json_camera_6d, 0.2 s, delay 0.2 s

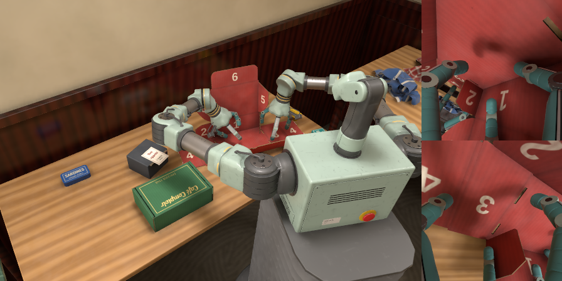R 275 -54 1519, -14 76 63, -94 10 -33, 117, tips 0 -67 147, 58 34 147, -59 27 147. L 101 -36 1498, 56 53 64, -83 35 44, 73, tips 0 43 146, 39 -23 147, -39 -23 147. Base. Camera 1796, 0 -74 -67
{"right": {"position": [0.275, -0.054, 1.519], "rotation": [0.312, 0.641, -0.701, -0.940, 0.102, -0.325], "gripper": 0.117, "thumb": [0.000, -0.067, 0.147], "index": [0.058, 0.034, 0.147], "middle": [-0.059, 0.027, 0.147]}, "left": {"position": [0.101, -0.036, 1.498], "rotation": [-0.008, 0.775, -0.632, -0.829, 0.349, 0.437], "gripper": 0.073, "thumb": [0.000, 0.043, 0.146], "index": [0.039, -0.023, 0.147], "middle": [-0.039, -0.023, 0.147]}, "base": [0.000, 0.000, 0.000]}

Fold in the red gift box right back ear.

{"right": {"position": [0.304, -0.063, 1.522], "rotation": [0.332, 0.632, -0.700, -0.934, 0.119, -0.336], "gripper": 0.118, "thumb": [0.000, -0.067, 0.146], "index": [0.058, 0.034, 0.146], "middle": [-0.057, 0.036, 0.147]}, "left": {"position": [0.102, -0.023, 1.504], "rotation": [-0.005, 0.760, -0.649, -0.818, 0.370, 0.440], "gripper": 0.086, "thumb": [0.000, 0.063, 0.147], "index": [0.039, -0.023, 0.147], "middle": [-0.039, -0.023, 0.147]}, "base": [0.000, 0.000, 0.000]}
